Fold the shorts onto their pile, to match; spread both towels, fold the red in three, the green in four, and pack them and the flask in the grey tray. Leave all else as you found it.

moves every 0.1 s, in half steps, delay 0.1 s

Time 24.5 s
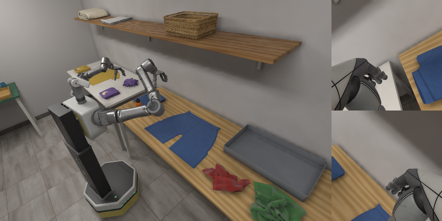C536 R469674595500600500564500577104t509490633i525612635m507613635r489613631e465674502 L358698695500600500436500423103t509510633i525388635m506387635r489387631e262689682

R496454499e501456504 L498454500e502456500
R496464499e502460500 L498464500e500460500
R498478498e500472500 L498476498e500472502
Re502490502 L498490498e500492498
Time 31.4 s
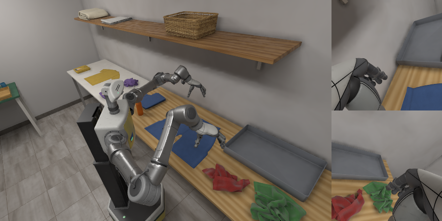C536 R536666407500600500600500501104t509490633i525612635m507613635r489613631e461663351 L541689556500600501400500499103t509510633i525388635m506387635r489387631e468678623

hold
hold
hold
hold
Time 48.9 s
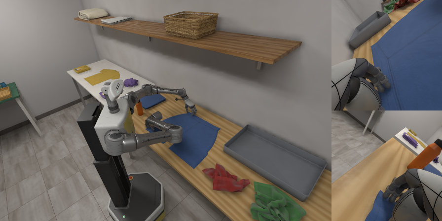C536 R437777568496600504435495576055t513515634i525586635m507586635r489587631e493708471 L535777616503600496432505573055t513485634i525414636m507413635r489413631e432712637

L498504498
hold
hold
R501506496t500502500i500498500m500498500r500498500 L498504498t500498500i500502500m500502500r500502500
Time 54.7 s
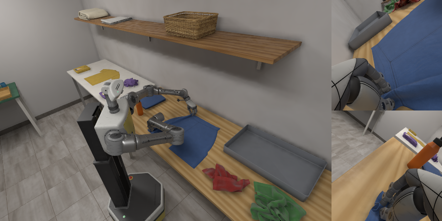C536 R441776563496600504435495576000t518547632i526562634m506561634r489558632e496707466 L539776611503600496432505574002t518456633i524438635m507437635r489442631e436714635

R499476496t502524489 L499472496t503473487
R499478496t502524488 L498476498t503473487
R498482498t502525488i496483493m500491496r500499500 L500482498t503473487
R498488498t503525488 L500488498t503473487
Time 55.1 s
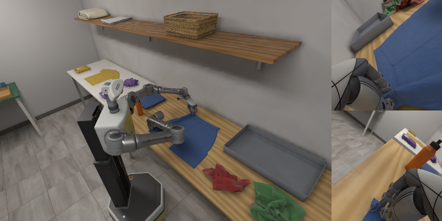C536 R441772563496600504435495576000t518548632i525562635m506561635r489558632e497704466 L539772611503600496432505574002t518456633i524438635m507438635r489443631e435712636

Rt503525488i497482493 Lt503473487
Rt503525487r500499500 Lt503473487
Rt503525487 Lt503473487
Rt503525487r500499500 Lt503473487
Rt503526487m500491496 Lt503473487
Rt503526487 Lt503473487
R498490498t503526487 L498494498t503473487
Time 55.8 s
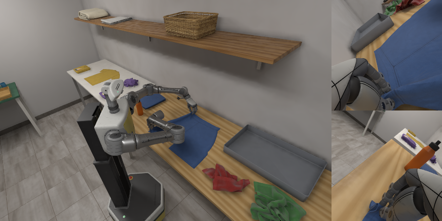C536 R441771563496600504435495576000t518548632i525562635m506560635r489556632e497703465 L539771611503600496432505574002t518456633i524438635m507437635r489443631e436711636

R499476496502500502500t503526487i497481492 L499490496502500502500t503473487
R501456494504500503500t503526487 L501484494t503473487e514490498
R501440494505500505500t503526487 L504480490504500503500t503473487
R505434493507500505500t503526487r500499500 L506478489506500503500t503473487
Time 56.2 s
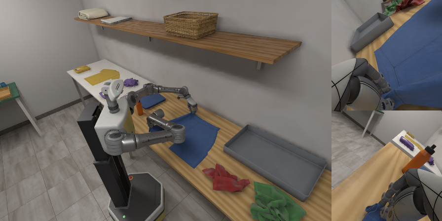C536 R442765563495600506435492576000t518548632i527562635m506560635r489556632e498701464 L539769610502600497432504574002t518456633i524438635m507437635r489443631e436710636

R504432490507500505500t503526487 L506478489505500505500t503473487
R506434487507500505500t503526487 L506478487505500505500t503473487
R507438485507500507500t503526487e512468476 L506478487t503473487
R511442484505500507500t503526487 L508476487504500503500t503473487
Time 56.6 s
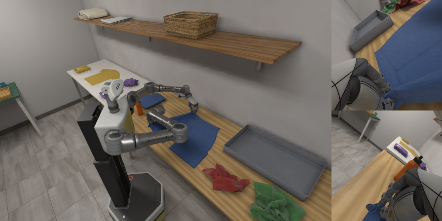C536 R443752561491599511435486575000t518548632i527562635m506560635r489555632e501695459 L541765608499600501432499574002t518456633i524438635m507438635r489443631e439708636

R513442482505500505500t503526487 L508476485504500503500t503473487
R516444474505500505500t503526487 L511474484506500503500t503473487
R522444467505500505500t503526487 L511474482t503473487
R526446462505500505500t503526487 L513472480504500503500t503473487
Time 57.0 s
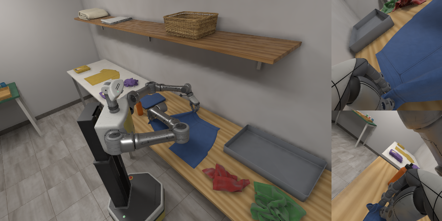C536 R446740557487598515436480574000t518548632i527562635m506561635r489555632e503689453 L543761606497600503432496574002t518456633i524438635m507438635r489443631e442706635

R531450458505500505500t503526487 L513476480504500503500t503473487
R534454455503500505500t503526487 L516476478504500503500t503473487
R536458453503500505500t503526487 L514478478504500503500t503473487
R536462453505500505500t503526487 L516478478504500503500t503473487
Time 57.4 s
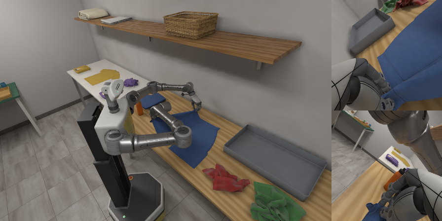C536 R453730549484597518437476574000t518548633i527562635m506561635r489555632e506685441 L546756602495600505433493574002t518456633i524438635m507438635r489443631e447705633

R534468455505500505500t503526487 L516482478504500503500t503473487
R536472453503500505500t503526487 L516486476504500503500t503473487
R536474453504500503500t503526487m500490495 L516486476506500503500t503473487
R538476451504500503500t503526487 L516486476t503473487
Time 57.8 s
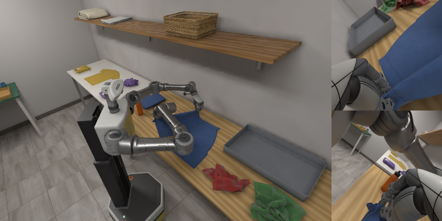C536 R461724540481596522438471573000t518548633i527562635m506561635r489555632e506686428 L550754598493599508433489573001t518456633i523438635m507438635r489443631e452704631

R539476450505498505500t503526487 L518488475504500503500t503473487
R539478448505498505500t503526487 L518490475504500503500t503473487
R541482446505500505500t503526487e489514442 L519490473504500503500t503473487
R541486446503500505500t503526487 L519490473504500503500t503473487
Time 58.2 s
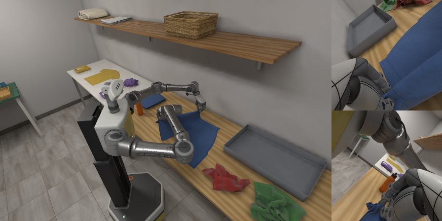C536 R470719530478594526438466571000t518548633i527562636m506561635r489555632e505689416 L554752593491599511433486573001t518456633i523438635m507438635r489443631e458704628

R541488446503500505500t503526487 L518492475504500503500t503473487
R541494448503500505500t503526487 L518496475504500501500t503473487
R541498448503500505500t503526487 L518498477506500501500t503473487
R541502448504500503500t503526487 L518500475506500503500t503473487
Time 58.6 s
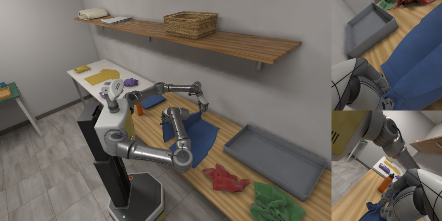C536 R479718519475592529440462570000t518549633i527562636m506561635r489555632e502692404 L558751588489599513433483573001t518456633i523438635m507438635r489443631e464704624

R541506446504500503500t503526487m500489495 L516500474t503473487
R541510446505500505500t503526487 L516500474504500503500t503473487
R541512448505500505500t503526487i495481492 L516504476t503473487
R541516448503500505500t503526487r500499500e484520471 L518504477504500503500t503473487
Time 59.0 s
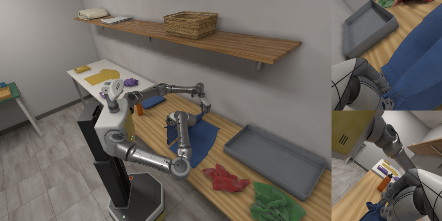C536 R488719509473591533441457569000t518549633i527562636m507561636r489555632e498698395 L562751584486598516434479572001t518456633i523438635m507438635r489443631e469704619

R539518450504498503500t503526487e485514469 L516506478t503473487
R538518451504500503500t503526487e485520477 L516506478504500501500t503473487
R536518451504500503500t503526487i495480492e485524481 L516506478506500501500t503473487
R536524451503500505500t503526487e485524481 L514508478506500503500t503473487
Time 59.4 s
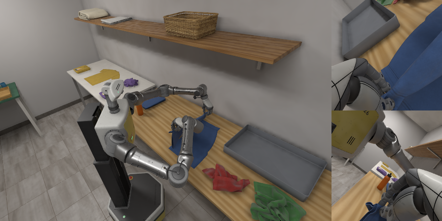C536 R496723499470589535442454568000t518549633i527562636m507561636r489555632e494702389 L566753580485597518434477572001t518456633i523438635m507438635r489443631e474705614

R536530453505500505500t503526487e486524486 L514510478504500503500t503473487
R536534455505500505500t503527486 L514514478504500503500t503473487
R533536457504500503500t503527486m499489495 L515514480504500503500t503473487
R526536462504500503500t503527486 L511514484t503473487
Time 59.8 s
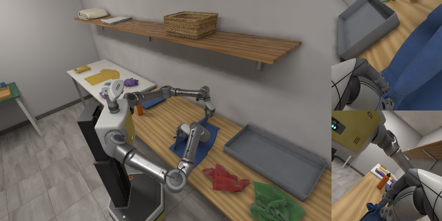C536 R504730490467586539444449566000t518548633i525562636m507561636r489555632e491707385 L569756575482596520435473571001t518456633i523438635m507438635r489443631e479706609

R519528469t503527486 L508510487502500500500t503473487
R511516482t503527486 L503506492t503473487
R503506492500500500500t503527486 Lt503473487
R498500498t503527486 Lt503473487
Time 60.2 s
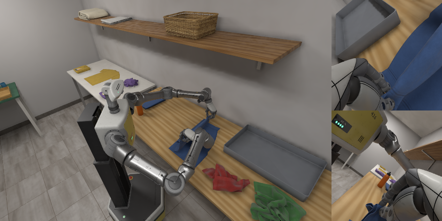C536 R508735485466585540445448565000t518548633i525562636m506560636r489555632e489711383 L571758573482596521435472570001t518456633i523438635m507438635r489443631e481707606

Rt503527486 Lt503473487
Rt503527486 Lt503473487
Rt503527486 Lt503473487
Rt503527486 Lt503473487
Rt503527486 Lt503473487
Rt503527486 Lt503473487
Rt503527486 Lt503473487
Rt503527486 Lt503473487
Rt503527486 Lt503473487
R496494501t503527486 Lt503473487
R491488507498500500500t503527486 L496494501t503473487
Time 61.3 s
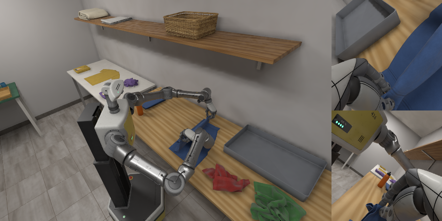C536 R508735485466585540445448565000t518548633i525562636m506560636r489555632e489712383 L571758573482596521435472571001t518456633i523438635m507438635r489443631e481707606

R486478514t503527486 L493492503t503473487
R478470523498500498500t503527486 L491490507t503473487
R473466530497500495500t503527486e514476512 L489488508498500498500t503473487
R471466532t503527486 L487488508t503473487
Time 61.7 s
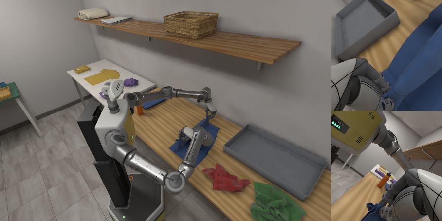C536 R506732488467586539445449566000t518548633i525562636m506560636r489555632e490710384 L570757574482596521435472571001t518456633i523438635m507438635r489443631e481707607

R471468532496500497500t503527486 L487488508t503473487
R468472533496500497500t503527486 L489488508498500500500t503473487
R468476533497500495500t503527486r500499500 L491488509t503473487
R468480535497500495500t503527486 L489490508498500498500t503473487
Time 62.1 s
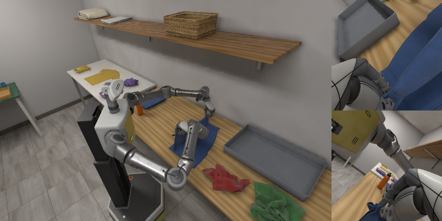C536 R500726495469588536443452567000t518548633i525562636m506560636r489554632e493705387 L568755576483596520435474571001t518456633i523438635m507438635r489443631e478706610

R468482535t503527486 L487490508498500498500t503473487
R466482535496500497500t503527486e516482525 L487490508498500498500t503473487
R466484537497500495500t503527486e516480525 L489490508498500498500t503473487
R466486537497500495500t503527486e516480527 L488490510t503473487
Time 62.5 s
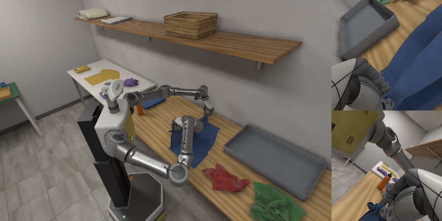C536 R494722502471590533442455568000t518548633i525562636m506560636r489554632e495702391 L566754578484597519434476571001t518456633i523438635m507438635r489443631e476706613

R466490535496500497500t503527486 L489492508498500500500t503473487
R471492528498500498500t503527486 L491494505498500500500t503473487
R479496519t503527486i496480491 L493496503t503473487
Rt503527486 L496496501t503473487
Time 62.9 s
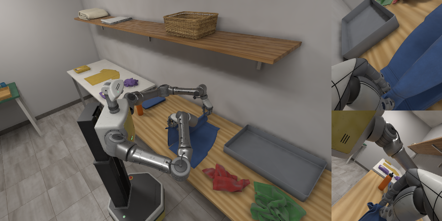C536 R488720510473591531441459569000t518548633i525562636m506560636r489554632e498698396 L565753580485597517434477572001t518456633i523438635m507438635r489443631e474706615

Rt503527486 Lt503473487
Rt503527486i499479491 Lt503473487
R496498497t503527486m500490495 Lt503473487
Rt503527486 Lt503473487
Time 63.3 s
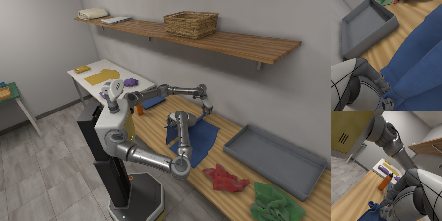C536 R487720511473591531441459569000t518548633i523562636m506559636r489553632e499698396 L564753580485597517434477572001t518456633i523438635m507438635r489443631e473706615

Rt503527486 Lt503473487
Rt503527486 Lt503473487
Rt503528486 Lt503473487
Rt503528486 Lt503473487
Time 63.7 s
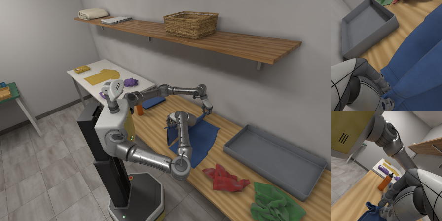C536 R487720511473591531441459569000t518548633i526561636m507560636r489553632e499698396 L564753580485597517434477572001t518456633i523438635m507438635r489443631e473705615

Rt503528486 Lt503473487
Rt503527486 Lt503473487
Rt503528486 Lt503473487
Rt503528486 Lt503473487
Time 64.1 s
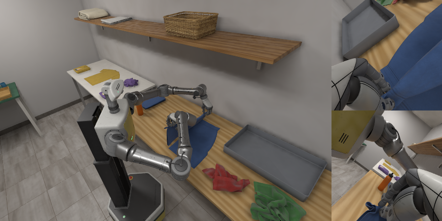C536 R487720511473591531441459569000t518548633i526561636m507560636r489553632e499698396 L564753580485597517434477572001t518456633i523438635m507438635r489443631e473705615

Rt503528486 Lt503473487
Rt503528486 Lt503473487
Rt503528485m499489494 Lt503473487
Rt503528485 Lt503473487
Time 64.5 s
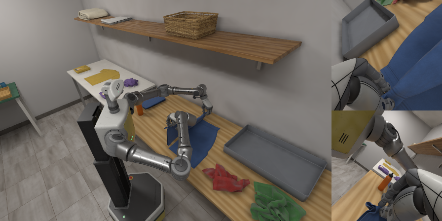C536 R487720511473591531441459569000t518548633i526561636m507560636r489553632e499698396 L564753580485597517434477572001t518456633i523438635m507438635r489443631e473705615

Rt503528485 Lt503473487
Rt503528486 Lt503473487
Rt503527486 Lt503473487
Rt503527486 Lt503473487
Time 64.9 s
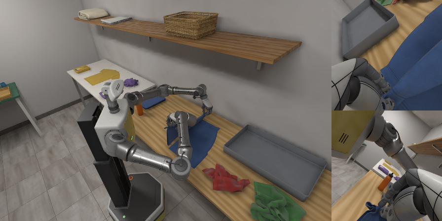C536 R487720511473591531441459569000t518548633i526561636m506560636r489554632e499698396 L564753580485597517434477572001t518456633i523438635m507438635r489443631e473705615

Rt503527486 Lt503473487
Rt503528486 Lt503473487
Rt503528486 Lt503473487
R498504498t503527486 Lt503473487
R500516500t503527485 L499500496t503473487
R502528498502500500500t503527485 L499504492502500500500t503473487
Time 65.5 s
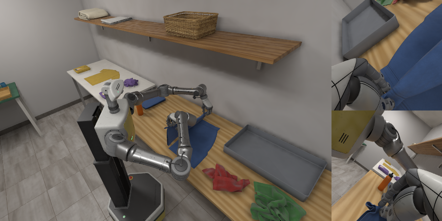C536 R487721511473591531441459569000t518548633i526561636m506560636r489553632e499698396 L564753580485597517434477572001t518456633i523438635m507438635r489443631e473705615

R505534495504500503500t503527486 L504508488504500503500t503473487
R513534484506500503500t503528486 L508508485504500503500t503473487
R521532471506500503500t503528486 L511508480504500503500t503473487
R526530464504502503500t503528486 L514510478504500503500t503473487
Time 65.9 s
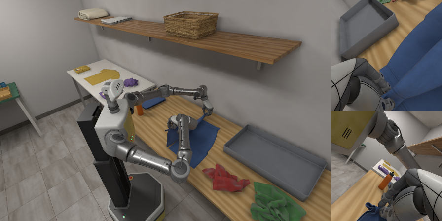C536 R488727510471590533441456568000t518548633i526561636m506560636r489554632e497704396 L565755579484597519434475571001t518456633i523438635m507438635r489443631e475706613

R529528460503500505500t503528486e485522479 L513510480504500503500t503473487
R528528462503500505500t503528486e487518482 L511512482504500503500t503473487
R528530466504500503500t503528486 L508512485t503473487
R524530467504500503500t503527486 L508512485504500501500t503473487
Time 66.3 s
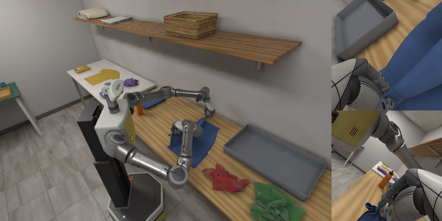C536 R495734503469588536443452567000t518548633i526561636m506560636r489553632e494709391 L568757575481596521435472571001t518456633i523438635m507438635r489443631e479707608

R524530467504500503500t503527486 L508510487504500501500t503473487
R524530467504500503500t503527486 L506510487504500503500t503473487
R524532467504500503500t503527486 L506512489t503473487
R524532467503500505500t503527486 L506514491502500502500t503473487
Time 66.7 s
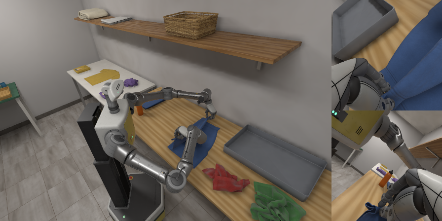C536 R500740497467586539444449565000t518548633i526561636m506560636r489553632e490714388 L570760572480595523435470570001t518456633i523438635m507438635r489443631e482708605

R524532467503500505500t503527486 L506514491504500501500t503473487
R524532467504500503500t503527486 L506512489504500501500t503473487
R523534469504500503500t503527486 L506510491504500503500t503473487
R521534471504500503500t503527486e495514503 L506510491t503473487
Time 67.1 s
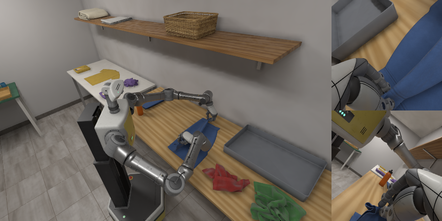C536 R505747490465584541446446564000t518548633i526561636m506560636r489553632e488719386 L572764571479594525436467569001t518456633i523438635m507438635r489443631e484709601

R521534471504500503500t503527486e497512506 L504512490t503473487
R521534471504500503500t503527486e497514508 L503512492502500500500t503473487
R521534471506500503500t503527486 L503512492504500503500t503473487
R521536471506500503500t503527486 L503512492t503473487
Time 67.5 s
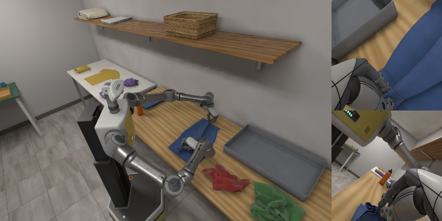C536 R510754485463582544447442562000t518548633i526561636m506560636r489553632e486722386 L573766569477594526436466569001t518456633i523438635m507438635r489443631e486710598

R521536471503500505500t503527486 L503512492504500501500t503473487
R519538473503500505500t503527486 L503510494t503473487
R519538473504500503500t503527486 L503510494502500502500t503473487
R521538473504500503500t503527486 L503510494502500502500t503473487
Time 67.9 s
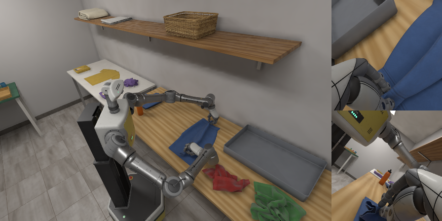C536 R515762479460579547449438560000t518548633i526561636m506560636r489554632e485726388 L575769568476593528437463568001t518456633i523438635m507438635r489443631e488710595

R521538473504500503500t503527486 L503512494t503473487
R516534478504500503500t503527486 L501510494502500500500t503473487
R511526484504500503500t503527486 L499506496t503473487
R506514489t503527486 L498502498502500500500t503473487
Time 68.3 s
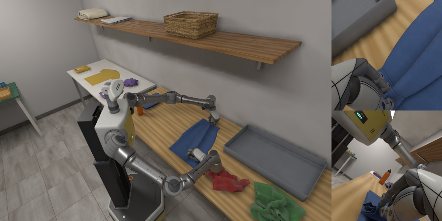C536 R519770474458576550451435558000t518548633i526561636m506560636r489554632e485730392 L576772567475592529437462568001t518456633i523438635m507438635r489443631e489711592

Rt503527486 Lt503473487
R498500498t503527486 Lt503473487
Rt503527486 Lt503473487
Rt503527486 Lt503473487
Rt503527486 Lt503473487
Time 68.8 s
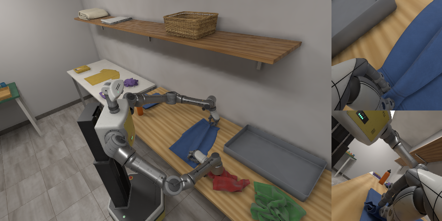C536 R520772473457575550451434557000t518548633i526561636m506560636r489554632e485730393 L576773567475592530437461567001t518456633i523438635m507438635r489443631e489711591

Rt503527486 Lt503475488
R498498498498500498500t502518491i496485494m500492496r500502500e510490504 L496496499498500500500t502477490i499515494m499507497
R498498498496500497500t500503498i498493498m500497498r500505500 L498496498496500497500t502479491i499514495m499506497
R499498496493500495500t498491501i499501499m500503499r500508500 L498496498493500495500t501486495i500510497m500504498r500498500
R499498496493500493500t499493501i499499499m500501499r500505500 L498496498491500492500t500499499i500503499m500500499r500495500
R501498496491500492500t498490501i499503500m500504500r500506500 L496498499491500492500t499507501i500497500m501497500r500492500
